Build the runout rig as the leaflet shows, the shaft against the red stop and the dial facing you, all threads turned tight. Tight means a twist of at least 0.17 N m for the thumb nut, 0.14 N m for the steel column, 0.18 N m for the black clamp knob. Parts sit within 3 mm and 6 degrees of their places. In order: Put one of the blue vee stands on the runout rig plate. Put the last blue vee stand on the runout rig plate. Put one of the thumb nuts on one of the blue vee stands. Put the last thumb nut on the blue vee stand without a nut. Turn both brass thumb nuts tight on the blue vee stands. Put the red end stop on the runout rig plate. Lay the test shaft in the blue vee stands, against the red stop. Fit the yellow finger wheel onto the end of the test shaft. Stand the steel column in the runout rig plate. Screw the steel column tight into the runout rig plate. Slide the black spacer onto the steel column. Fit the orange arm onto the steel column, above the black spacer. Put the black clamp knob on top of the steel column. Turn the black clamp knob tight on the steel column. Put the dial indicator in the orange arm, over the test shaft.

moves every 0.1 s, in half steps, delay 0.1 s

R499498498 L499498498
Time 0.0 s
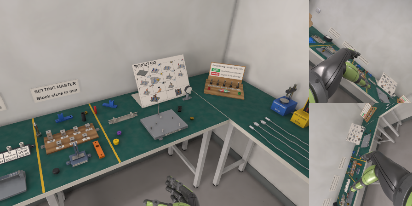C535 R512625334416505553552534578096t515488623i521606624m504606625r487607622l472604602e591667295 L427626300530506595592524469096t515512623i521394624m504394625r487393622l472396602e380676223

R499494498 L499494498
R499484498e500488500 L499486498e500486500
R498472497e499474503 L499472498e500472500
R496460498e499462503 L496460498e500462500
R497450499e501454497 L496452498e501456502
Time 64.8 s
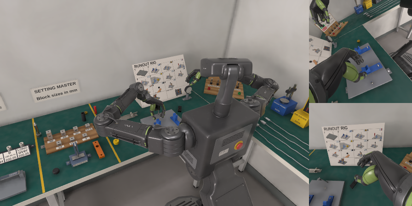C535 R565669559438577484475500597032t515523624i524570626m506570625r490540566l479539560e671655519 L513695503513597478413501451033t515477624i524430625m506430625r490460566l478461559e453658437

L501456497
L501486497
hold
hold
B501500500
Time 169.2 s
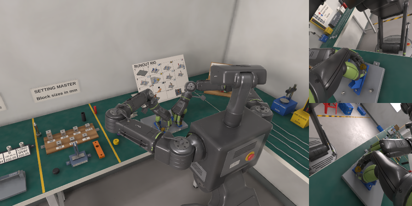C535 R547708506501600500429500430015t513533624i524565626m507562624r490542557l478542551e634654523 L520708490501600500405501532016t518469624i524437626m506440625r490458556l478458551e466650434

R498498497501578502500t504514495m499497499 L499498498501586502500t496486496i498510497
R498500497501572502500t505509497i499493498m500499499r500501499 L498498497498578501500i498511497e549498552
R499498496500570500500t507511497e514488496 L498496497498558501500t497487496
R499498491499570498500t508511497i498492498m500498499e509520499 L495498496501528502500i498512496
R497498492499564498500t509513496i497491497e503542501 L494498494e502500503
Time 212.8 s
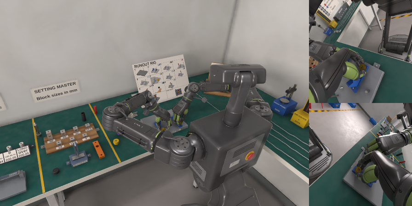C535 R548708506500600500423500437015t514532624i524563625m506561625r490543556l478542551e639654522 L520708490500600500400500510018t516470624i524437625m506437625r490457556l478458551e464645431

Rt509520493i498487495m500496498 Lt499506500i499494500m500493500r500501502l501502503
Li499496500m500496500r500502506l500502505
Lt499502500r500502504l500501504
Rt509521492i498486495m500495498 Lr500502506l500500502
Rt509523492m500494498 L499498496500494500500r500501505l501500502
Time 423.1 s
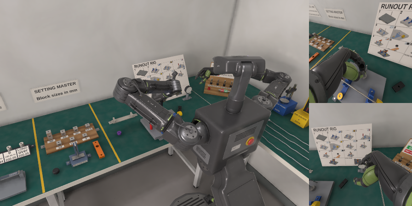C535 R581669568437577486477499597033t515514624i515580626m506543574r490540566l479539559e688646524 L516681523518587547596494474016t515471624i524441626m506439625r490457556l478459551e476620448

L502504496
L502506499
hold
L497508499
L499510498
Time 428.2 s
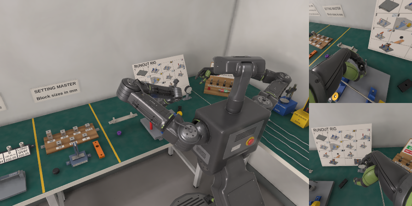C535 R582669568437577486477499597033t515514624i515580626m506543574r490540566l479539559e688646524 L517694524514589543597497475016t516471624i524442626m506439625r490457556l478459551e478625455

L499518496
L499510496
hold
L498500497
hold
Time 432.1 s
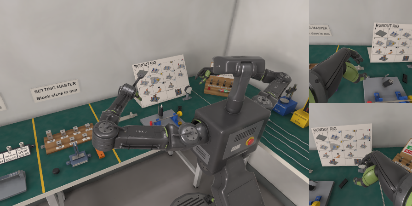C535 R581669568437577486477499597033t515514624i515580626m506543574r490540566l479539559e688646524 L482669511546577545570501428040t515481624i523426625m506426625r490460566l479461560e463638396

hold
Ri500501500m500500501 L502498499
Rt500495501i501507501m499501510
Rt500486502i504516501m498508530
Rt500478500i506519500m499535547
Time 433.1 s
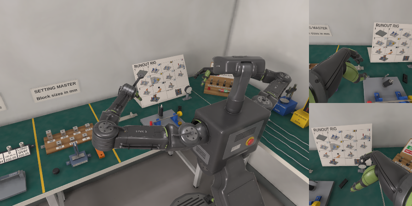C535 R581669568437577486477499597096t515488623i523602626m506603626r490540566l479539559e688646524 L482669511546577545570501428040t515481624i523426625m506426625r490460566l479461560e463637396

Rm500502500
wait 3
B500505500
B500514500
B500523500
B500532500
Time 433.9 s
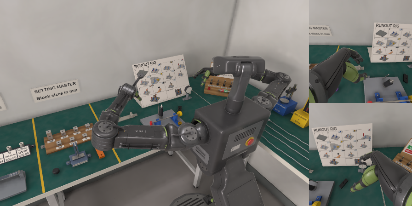C535 R580670567437576486477499597096t515488623i523602626m506606626r490540566l479539559e686646523 L481668511545577545570501428040t515481624i523426625m506426625r490460566l479461560e460637395

B500541500
B500548500
B500554500
B500558500
B500561500
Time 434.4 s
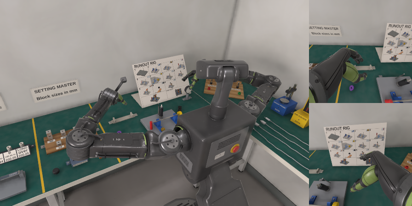C535 R561669557437577486477499597096t515488623i523602626m506606626r490540566l479539559e665646511 L462669500546577545570501428040t515481624i523426625m506426625r490460566l479461560e440638384

B500563500
B500563500
B500562500
B500559500
B500554499
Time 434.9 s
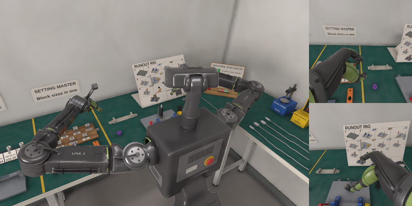C535 R528669538437577486477499597096t515488623i523602626m506606626r490540566l479539559e635646494 L429669481546577545570501428040t515481624i523426625m506426625r490460566l479461560e410637367

B500549499
B500542500
B500534500
B500525500
B500516500
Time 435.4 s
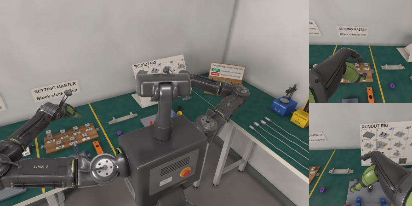C535 R506669525438577486477499597096t515488623i523602626m506606626r490540566l479539559e613646482 L406669469546576545570500428040t515481624i523426625m506426625r490460566l479461560e387637355

B500507500
hold
hold
hold
hold
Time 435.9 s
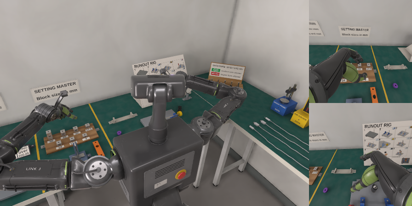C535 R503669524437577486477499597096t515488623i523602626m506606626r490540566l479539559e610646479 L403669467546577545570501428040t515481624i523426625m506426625r490460566l479461560e384637353

hold
hold
hold
hold
hold
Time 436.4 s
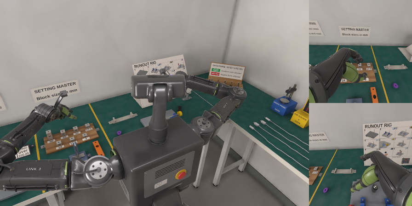C535 R502669524437577486477499597096t515488623i523602626m506606626r490540566l479539559e609646480 L403669467546577545570501428040t515481624i523426625m506426625r490460566l479461560e384637353

hold
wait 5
R487504484505488497500t500514502i500493500m500491500
R470512469509476492500t500517502i500490500m500488500
R454518456513464487500t500515501
R443524447516456484500t500510499i500491499m500489499
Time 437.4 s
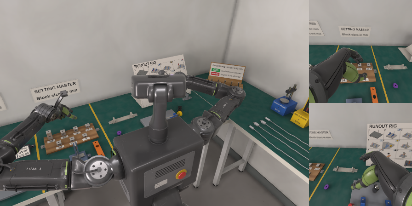C535 R499671521441579483468497595084t515498625i523595626m506599626r490540566l479539559e608646481 L403669467546577545570501428040t515481624i523426625m506426625r490460566l479461560e384637353

R440526442519452485500t500510500i500489500m500489500
R441524441520452487500t500506500i500489500m500488500
R441524441521452488500t500506500i500495500m500489500e446490531
R441526441521452488500i500495500m500495500
R441526441522452486500t500503500m500496500
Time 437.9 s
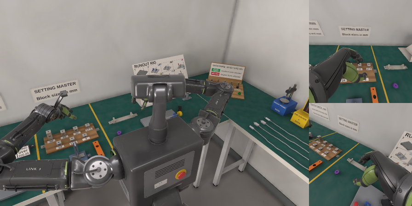C535 R483679505463590477430489570055t515512625i523581626m506582626r490540566l479539559e595645490 L403669467546577545570501428040t515481624i523426625m506426625r490460566l479461560e384637353

R440526439521452488500i500498500
R440526439522452490500t501512498i500494499m500493498r500501498l500501499
R443524439523454492500t500504500i500498500m500498500r499500500l500501500
R445524438523454494500t500499500i501501500m500501500r500500501l500500501e417494516
R444526437523452494500e417492512
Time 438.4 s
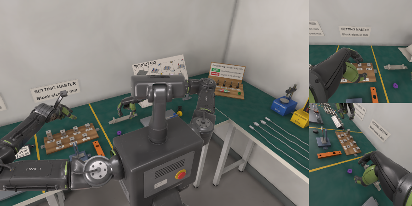C535 R467687489484597485405488529039t515521624i523575625m506575624r490541565l479539558e574644498 L403669467546577545570501428040t515481624i523426625m506426625r490460566l479461560e384638352

R443528439524452496500
R445528438524452496500
R445526438524454496500
R446526440524454496500
R453522447522458500500
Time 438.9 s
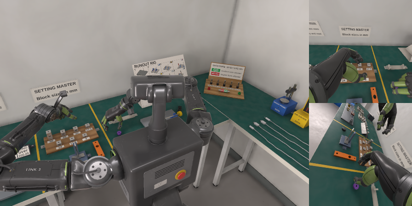C535 R451695473493600502402493481048t515515624i524579625m506578625r490540566l479539560e550644500 L403669467546577545570501428040t515481624i523426625m506426625r490460566l479461560e384638352

R463520455517466501500e436500487
R476514468513474501500
R484506479508482502500
R492502488506490501500
R498500494
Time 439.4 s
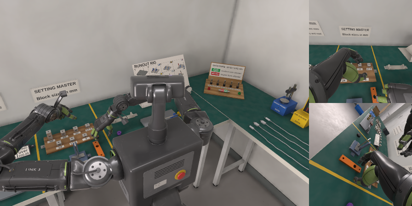C535 R440700463491599515412500452048t515515624i524579625m506578625r490540566l479539560e534644497 L403669467546577545570501428040t515481624i523426625m506426625r490460566l479461560e384638352

R501500497
hold
hold
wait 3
R504496499
hold
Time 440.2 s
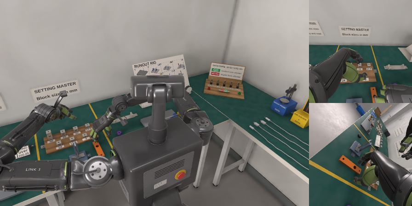C535 R440701462491598516413500451048t515515624i524579625m506578625r490540566l479539560e533645497 L403669467546577545570501428040t515481624i523426625m506426625r490460566l479461560e384638352

hold
hold
R493510490
R484524479
R478538474
R476544475
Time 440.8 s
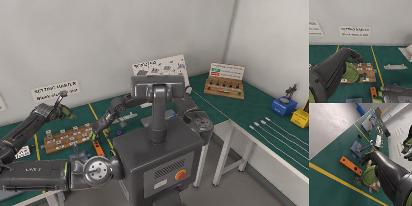C535 R438703460491598516413500451048t515515624i524579625m506578625r490540566l479539560e531646496 L403669467546577545570501428040t515481624i523426625m506426625r490460566l479461560e384638352

R486544486
R497538495
R502528499
R501520502501500502500
R501512502
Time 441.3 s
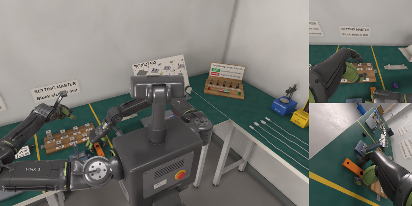C535 R434715457491598516413500451048t515515624i524579625m506578625r490540566l479539560e526653494 L403669467546577545570501428040t515481624i523426625m506426625r490460566l479461560e384638353

R503506501
hold
Ri500501500
R503504501
hold
Ri499501501
hold
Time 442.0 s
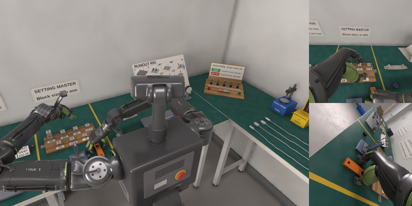C535 R434716457490598516413499451047t515515624i524577625m506578625r490540566l479539560e526654494 L403669467546577545570501428040t515481624i523426625m506426625r490460566l479461560e384638353

Rt500505500i500496501m500495500
R504502502i500495500
R505498504t500505500m500495500
Rt500504500i500494500m500495500
Rt500504500i500494500m500495500
Rt500504500i500494500m500495500
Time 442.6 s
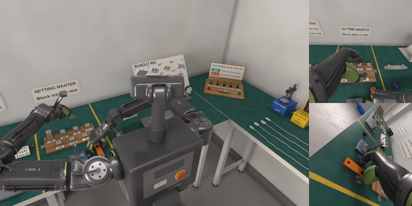C535 R434716458490598516413499451036t515521624i523573626m506571625r490540566l479539560e526654494 L403669467546577545570501428040t515481624i523426625m506426625r490460566l479461560e384638353

Rt500504500i500493500m500495500
Rt500504500i500494500m500495500
Rt500504500i500493500m501500500
Rt500504500i500493499m500502500
Rt500499500
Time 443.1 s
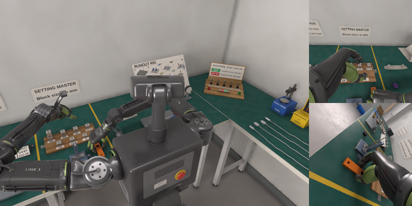C535 R434716458490598516413500451026t515525625i524566626m506567626r490540566l479539560e526654494 L403669467546577545570501428040t515481624i523426625m506426625r490460566l479461560e384638353

Rt500507498m500495499r500500499l500500499
Rt501513497i499492498m500491498r500500497l501500497
Rt502519495i498491497m500490497
R504498499i498490497r500500497
R504482499t502518495i499490497m499492497r500500497l501500497e497482499
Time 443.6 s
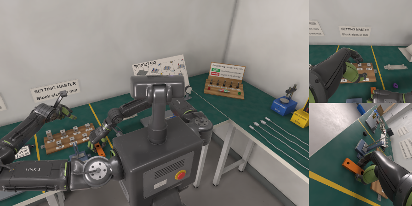C535 R434716458491598516413500451023t515527624i524565626m506565625r490540564l479539557e526654494 L403669467546577545570501428040t515481624i523426625m506426625r490460566l479461560e384638353

R506460501
R520432501i499490497r500500497
R539414501t502516495i498491497r500500497l500500498
R550404500t502518495i498490497l500500498
R554404502r499500497e552444509
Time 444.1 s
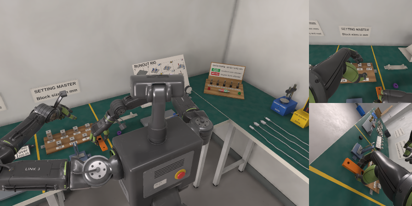C535 R439700458490598516413500451023t515527624i524564626m506565625r491540560l479539554e530645496 L403669467546577545570501428040t515481624i523426625m506426625r490460566l479461560e384637353

R562410507m500492497r499501498l500501499
R570420511l500501499
R582438518
R591456526
R600476532r500501499l500501499e607500501
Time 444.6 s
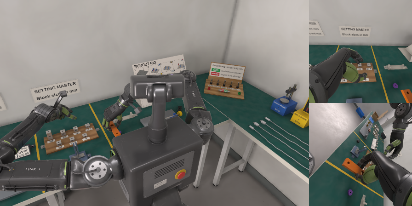C535 R459680461490598516413499451023t515527624i524564626m506565625r490540558l479540552e549634498 L403669467546576545570501428040t515481624i523426625m506426625r490460566l479461560e384637352

R603490535e614506494
R601496541
R596498547r500501499l500501499
R593500556499502498500
R586500565
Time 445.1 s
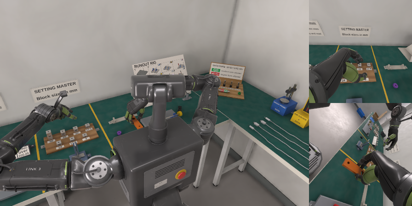C535 R485677472490598516413499451023t515527624i524564626m506565625r490542556l478541551e580638495 L403669467546577545570501428040t515481624i523426625m506426625r490460566l479461560e384637352

R579500572
R574498578
R570498581e553510467
R569498582
R564498585
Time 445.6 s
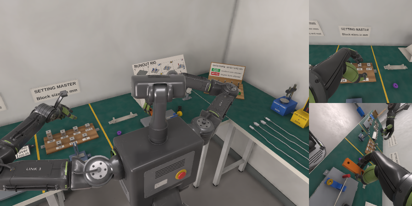C535 R507678493490598515413499451023t515527624i524564626m506565625r490542556l478542551e601645486 L403669467546577545570501428040t515481624i523426625m506426625r490460566l479461560e384637352

R559500586
R553498590
R545500590
R530512564
R518522534
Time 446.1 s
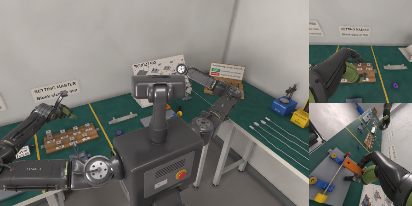C535 R522678517490598515413498451023t515527624i524564626m506565625r490542556l478542551e605647483 L403669467546577545570501428040t515481624i523426625m506426625r490460566l479461560e384638353

R508522512
R503518501
R499510496
R498504497
R499502498
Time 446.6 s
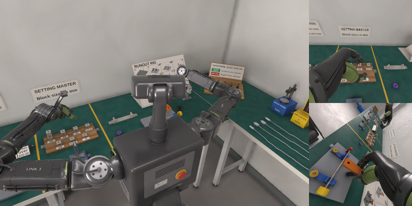C535 R523684520490598516413499451023t515527624i524564626m506565625r490542556l478542551e605649483 L403669467546577545570501428040t515481624i523426625m506426625r490460566l479461560e384638352

hold
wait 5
R499496496
hold
R499496498
hold
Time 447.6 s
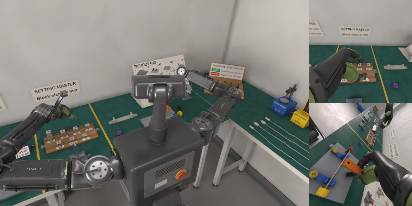C535 R523684520491598516413499451023t515527624i524564626m506565625r490542556l478542551e605649483 L403669467546577545570501428040t515481624i523426625m506426625r490460566l479461560e384638352

hold
R501502497499500506500
R499506498498502508500
R501510497
R501512497
R501512497e498498501
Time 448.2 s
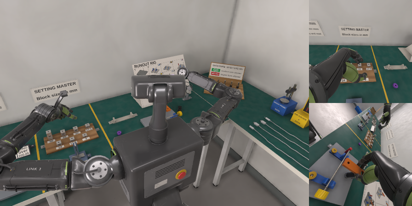C535 R522685520487598515412496452023t515527624i524564626m506565625r490542556l478542551e606650483 L403669467546577545570501428040t515481624i523426625m506426625r490460566l479461560e384638352

R500510500e498498501
R500506500e498500501
R499504498e498500501
R499500496
R501500494
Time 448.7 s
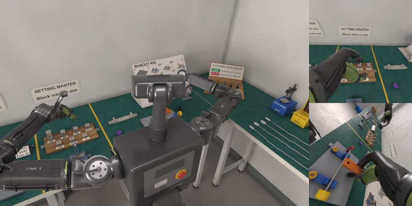C535 R522689520487598515412496452023t515527624i524564626m506565625r490542556l478542551e606650482 L403669467546577545570501428040t515481624i523426625m506426625r490460566l479461560e384637352

R503500498
R503500501
R501500502
R499500498
R499500498
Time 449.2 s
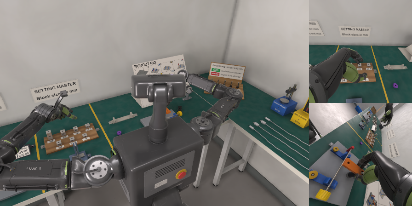C535 R522689520487598515412496452023t515527624i524564626m506565625r490542556l478542551e606650482 L403669467546577545570501428040t515481624i523426625m506426625r490460566l479461560e384637352

R501500497
hold
hold
hold
R501496497500498500500t503518495m500491496r500501500
hold
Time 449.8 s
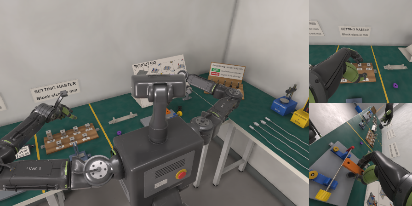C535 R522690520487598515412496452023t515527624i524564626m506565625r490542556l478542551e606650482 L403669467546577545570501428040t515481624i523426625m506426625r490460566l479461560e384637352

R501498497500500500500
R501500497500504500500
hold
R502502499500500500500
R502504499500498500500
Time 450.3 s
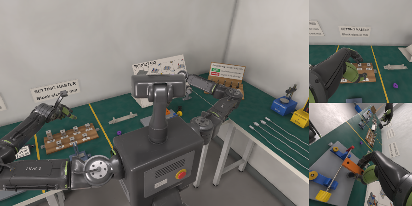C535 R522690520487598515412496453023t516527624i524564626m507564625r490543556l478542551e607650482 L403669467546577545570501428040t515481624i523426625m506426625r490460566l479461560e384637352

R501506497
hold
hold
hold
R502496499498498497500
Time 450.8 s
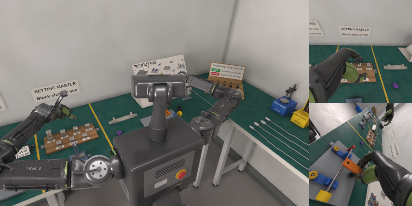C535 R522692520487598515412496452023t516527624i524564626m507564625r490543556l478542551e606651482 L403669467546577545570501428040t515481624i523426625m506426625r490460566l479461560e384637352

R500496500497496492500
R499496498498496494500
R501498497499498496500
hold
R501500497500502500500
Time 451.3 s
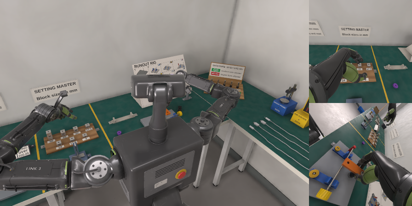C535 R522692520491599513413499450023t516527624i524564626m507564625r490543556l478542551e604650484 L403669467546577545570501428040t515481624i523426625m506426625r490460566l479461560e384637352

hold
R502502499
hold
R501502497
Rt501518495m499493498
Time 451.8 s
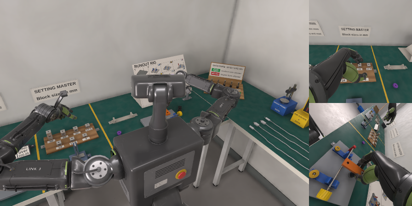C535 R522692520491599513413499451023t516527624i524564626m507564624r490543556l478542551e604650484 L403669467546577545570501428040t515481624i523426625m506426625r490460566l479461560e384637352

R502502499
hold
hold
R500504500t501514496i499493498m500494498 L496504491499512503500t500505500i500495500m500495500
Rt500505499i500498499m500498499 L492510481498526508500
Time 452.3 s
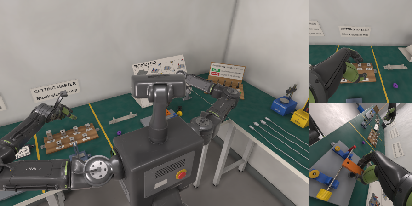C535 R522692520491599513413499451023t515527624i524564626m506565625r490543556l478542551e604650484 L403669467546577545570501428040t515481624i523426625m506426625r490460566l479461560e384637353

Rt500499500i500501500m500501500 L486516471494536513500i500495500
Rt500497500i500503500m500503500 L485520467494546516500
Rt500495500i500505500m500505500 L484522465497550517500t500501500
R501496497t500490500i500513500m500511500r500499502l500499503 L485522462499552517500
R502480496t500493500i500510500m500509501r500498506 L486524461501552519500
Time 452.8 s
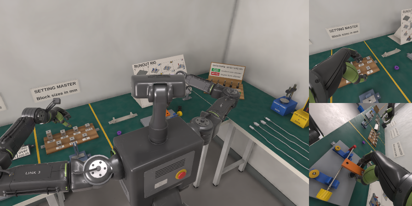C535 R522693520491599513413499451029t515523624i524567626m506567625r490543556l478542551e604651484 L399674459549584525540504408050t515486624i523420625m507421625r490460566l479461560e384641349

R504460495t500496500i500506500r500499505l501498506 L486522461502552518500
R502446496497504499500r500499503l501499503 L486522461502552518500
R498444497493512500500i500499500r500500502l500500502 L486524461501550519500
R491458501486528500500r500500502l500500502 L487524463501550519500
R486478504480544499500r500500502e500490500 L487524463502552518500
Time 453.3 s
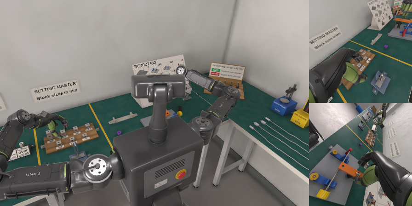C535 R522682519492599511411497455045t515517624i524577626m506576626r490541562l478540556e604648484 L395681448541591504491508401051t515486624i523420625m507421625r490460566l479461560e383644349

R483486507477550501500r500500502e502488496 L486522461505552518500
R482486505476550504500r500500502l500500502 L486522461508550516500e498500508
R484486506477550506500e508504494 L487524458508550516500
R484484506477550508500r500500502e507506496 L488520460509552518500
R484490506476550507500r500499501e507504496 L488528460508552516500
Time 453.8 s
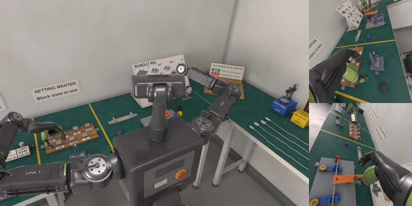C535 R518678520491599494401491494045t515517624i524576626m506576626r490541565l478540558e605646484 L391688438526596494449508414051t515486624i523420625m507421625r490460566l479461560e383645351

R483486504477550506500l501499501e509494492 L486524461507550514500
R483488504477550508500 L487524458509550513500
R485486503478550510500 L488522457512550514500
R485484503479548512500 L489518462511544512500e501498494
R485488503480548513500 L491518468508536509500
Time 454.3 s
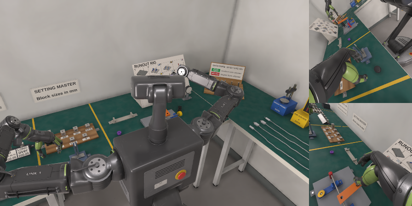C535 R512674522475595478413488548045t515517624i524576626m506576626r490540566l479539560e607646481 L386696426506600495412503453051t515486624i523420625m507421625r490460566l479461560e383647350

R486488504478550514500 L493512478506526506500
R487488502478550514500 L496508486505518504500
R487488502480550513500 L499502491502510503500
R486488500480550513500 L501500494501504502500
R487488499483544514500 L501498497
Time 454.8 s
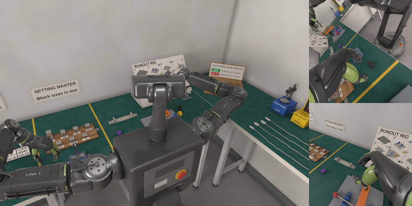C535 R507671523453585478446492584045t515517624i524576626m506576626r490540566l479539560e610646479 L384699421500600500403500474051t515486624i523420625m507421625r490460566l479461560e383647349

R490490499487536513500
R493492500491528511500
R496494501493518507500
R497498499495510503500
hold
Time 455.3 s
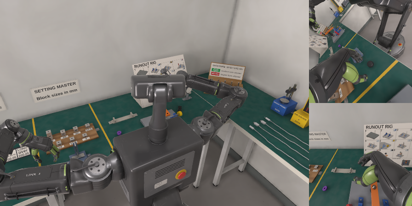C535 R503669524438577485474498597045t515517624i524576626m506576626r490540566l479539560e610645479 L383700421500600500403500475051t515486624i523420625m507421625r490460566l479461560e383647349

R501498497500502500500
hold
hold
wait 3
L503498501
hold
